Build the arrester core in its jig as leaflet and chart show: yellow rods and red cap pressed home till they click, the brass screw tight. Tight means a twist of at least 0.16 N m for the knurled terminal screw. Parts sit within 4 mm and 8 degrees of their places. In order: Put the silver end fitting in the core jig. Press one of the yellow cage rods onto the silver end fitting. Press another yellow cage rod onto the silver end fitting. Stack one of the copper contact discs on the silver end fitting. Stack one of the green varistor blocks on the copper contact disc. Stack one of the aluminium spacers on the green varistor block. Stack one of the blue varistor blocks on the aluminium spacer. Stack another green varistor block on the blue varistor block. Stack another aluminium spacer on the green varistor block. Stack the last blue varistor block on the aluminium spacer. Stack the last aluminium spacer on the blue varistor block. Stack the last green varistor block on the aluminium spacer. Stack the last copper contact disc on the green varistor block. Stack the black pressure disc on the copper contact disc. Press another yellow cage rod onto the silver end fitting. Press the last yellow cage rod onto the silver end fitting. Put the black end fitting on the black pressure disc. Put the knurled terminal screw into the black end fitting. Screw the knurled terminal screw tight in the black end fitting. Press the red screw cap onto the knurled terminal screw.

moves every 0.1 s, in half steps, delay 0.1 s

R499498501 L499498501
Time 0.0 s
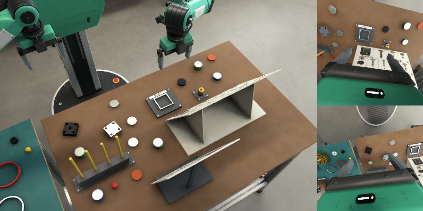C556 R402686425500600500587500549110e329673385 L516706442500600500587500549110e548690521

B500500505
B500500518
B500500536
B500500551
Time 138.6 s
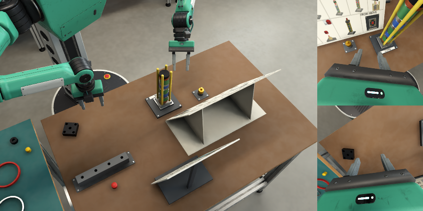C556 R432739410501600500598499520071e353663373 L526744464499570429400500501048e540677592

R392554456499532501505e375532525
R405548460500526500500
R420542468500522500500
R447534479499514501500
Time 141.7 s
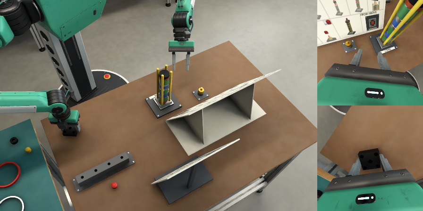C556 R406769401500600500600500494056e324676379 L526744464499570429400500501048e540677592

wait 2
R501476501
R506452503500502500500e496482501 Le501500499
R522426509500508500500e510474496
R545410518500516500500e539474488
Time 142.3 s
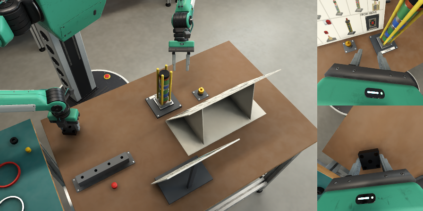C556 R407765401500600500600500494056e324675379 L526744464499570429400500501048e540677592

R569408526499524501500e573470478
R587414531499528501500e598462473
R595416534500530500500e611456478
R595416537500532500500
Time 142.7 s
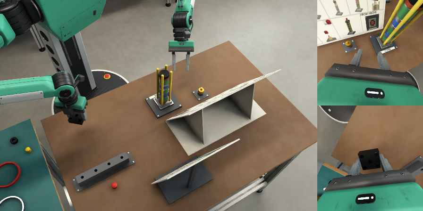C556 R420746405500600500598500478056e336668375 L526744464499570429400500501048e540678592

R595416537500532500500
R594416535499530499500
R594416535499530499500e602450506
R594416535500532500500e600448513
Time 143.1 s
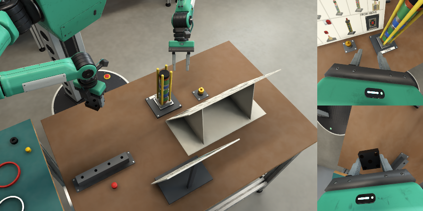C556 R441729412500600500590500457056e358659373 L526744464499570429400500501048e540677592

R595416534500532500500e598448520
R595420534499532499500e597452527
R599426535499532499500e601456534
R604436540500532497500e604462540
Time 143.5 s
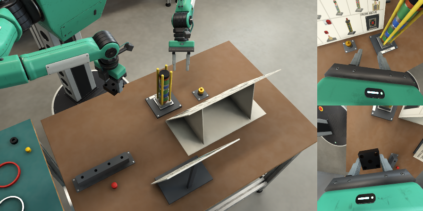C556 R461712419500600500578500437056e379648377 L526744464499570429400500501048e540677592

R611454541499532499500e609472546
R613474542499530499500e610482553
R608490539501528499500e603492554
R592496534500524497500
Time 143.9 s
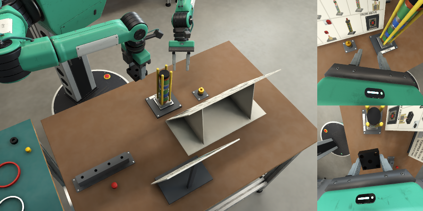C556 R484702427499600500561500421056e402641386 L526744464499570429400500501048e540677592

R564504525499518499500
R538512514499510499500
R517518503500504497500
R506518500500502497500
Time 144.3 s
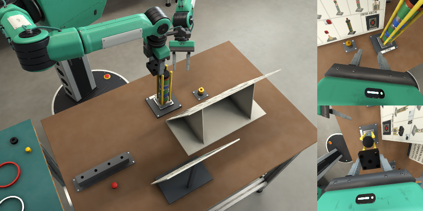C556 R500703433499600500550500413056e415641394 L526744465499570429400500501048e540677592

R497512500
hold
hold
R497498500
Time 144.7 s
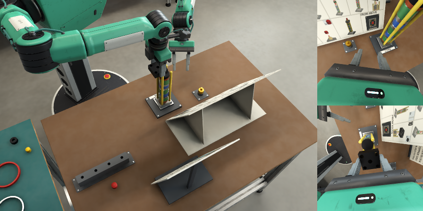C556 R501706433500600500549500413056e416642394 L526744464499570429400500501048e540677592

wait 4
R494498500
hold
R496496498
hold
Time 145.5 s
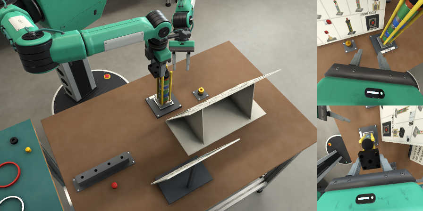C556 R500706433500600500549500413056e416643394 L526744464499570429400500501048e540677592

hold
R497498500
R500500503
R504500504
R505500506
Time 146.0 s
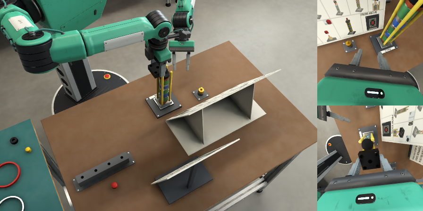C556 R501706433500600500549500413056e416643394 L526744464499570429400500501048e540677592

R507500507
R507500507
R505500506
R505500506
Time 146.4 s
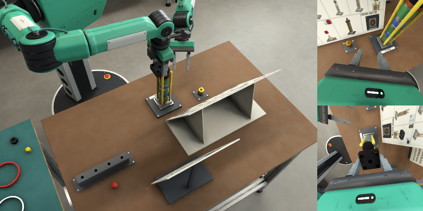C556 R503707434500600500549500413056e419643395 L526744464499570429400500501048e540677592

R505500506
R507500507
R507500507
R507500504
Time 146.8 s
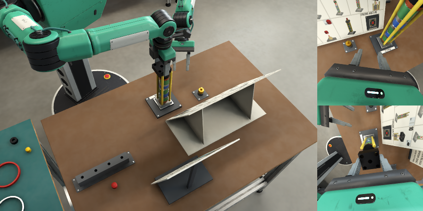C556 R505707436500600500549500413056e420644397 L526744464499570429400500501048e540677592

R507500504
R505500506
R503500506
R501502504
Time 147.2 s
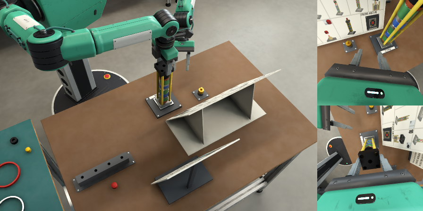C556 R507708437500600500549500413056e422644398 L526744464499570429400500501048e540677592

R499504501
R497508500
R496508498
R496510498
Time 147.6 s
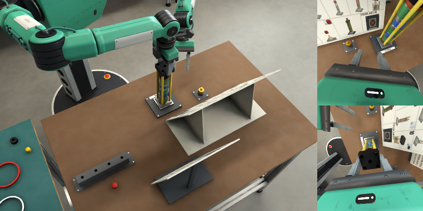C556 R507709437500600500549500413056e423645398 L526744464499570429400500501048e540677592

R497508500
R497508500
R497508500
R497510500
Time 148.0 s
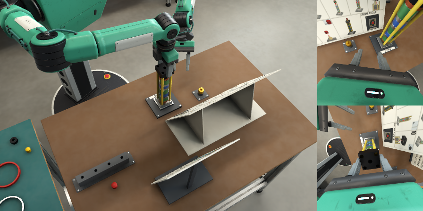C556 R507712437500600500549500413056e423646398 L526744464499570429400500501048e540677592

R497510500
R496508501
R496508501
R497510500
